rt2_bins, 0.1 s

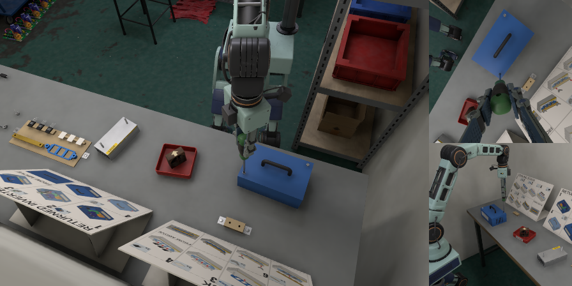R 583 36 246, 0 1 -100, 80 60 1, 30. Base. Camera 976 63 875, -52 -14 -84, -18 98 -5

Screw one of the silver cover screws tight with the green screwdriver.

0 127 128 128 128 128 85 255 128 128 128
